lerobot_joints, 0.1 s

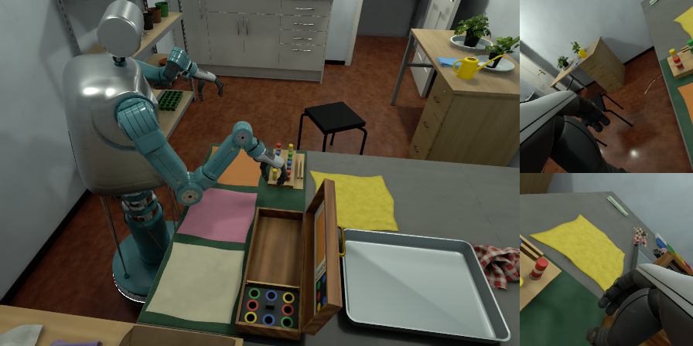R joints 23 4 10 125 -16 -105 19, 467 -352 130, 0 -1 -100, 79 -61 0, 29, tips 16 25 124, 21 69 125, 4 69 126. L joints 50 37 -38 144 32 -113 58, 426 173 227, 9 0 -100, -100 4 -9, 70, tips 15 -4 125, 21 -89 126, 4 -89 125. Torso joints 272. Base. Camera 32 -1121 927, 34 68 -66, 90 -44 0
{"right_j1.pos": 22.7, "right_j2.pos": 4.3, "right_j3.pos": 9.7, "right_j4.pos": 125.1, "right_j5.pos": -15.5, "right_j6.pos": -105.3, "right_j7.pos": 19.2, "right_grip.pos": 30, "right_thumb_x.pos": 15.6, "right_thumb_y.pos": 25.0, "right_thumb_z.pos": 123.9, "right_index_x.pos": 21.3, "right_index_y.pos": 68.9, "right_index_z.pos": 124.9, "right_middle_x.pos": 4.1, "right_middle_y.pos": 69.2, "right_middle_z.pos": 125.5, "left_j1.pos": 50.3, "left_j2.pos": 37.5, "left_j3.pos": -38.3, "left_j4.pos": 143.9, "left_j5.pos": 31.7, "left_j6.pos": -113.4, "left_j7.pos": 57.6, "left_grip.pos": 73, "left_thumb_x.pos": 15.2, "left_thumb_y.pos": -4.4, "left_thumb_z.pos": 124.7, "left_index_x.pos": 21.1, "left_index_y.pos": -89.2, "left_index_z.pos": 125.5, "left_middle_x.pos": 4.2, "left_middle_y.pos": -89.4, "left_middle_z.pos": 125.3, "t1.pos": 272.0, "forward.pos": 0.0, "left.pos": 0.0, "turn_left.pos": 0.0}

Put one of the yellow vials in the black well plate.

{"right_j1.pos": 24.5, "right_j2.pos": 9.4, "right_j3.pos": 0.4, "right_j4.pos": 121.6, "right_j5.pos": -8.6, "right_j6.pos": -104.2, "right_j7.pos": 25.2, "right_grip.pos": 30, "right_thumb_x.pos": 15.7, "right_thumb_y.pos": 24.8, "right_thumb_z.pos": 124.0, "right_index_x.pos": 21.3, "right_index_y.pos": 68.2, "right_index_z.pos": 124.9, "right_middle_x.pos": 4.1, "right_middle_y.pos": 69.2, "right_middle_z.pos": 125.6, "left_j1.pos": 50.5, "left_j2.pos": 37.5, "left_j3.pos": -38.2, "left_j4.pos": 143.9, "left_j5.pos": 31.9, "left_j6.pos": -113.6, "left_j7.pos": 57.6, "left_grip.pos": 73, "left_thumb_x.pos": 15.3, "left_thumb_y.pos": -4.1, "left_thumb_z.pos": 124.7, "left_index_x.pos": 21.0, "left_index_y.pos": -89.0, "left_index_z.pos": 124.7, "left_middle_x.pos": 4.2, "left_middle_y.pos": -89.8, "left_middle_z.pos": 126.0, "t1.pos": 271.2, "forward.pos": 0.0, "left.pos": 0.0, "turn_left.pos": 0.0}
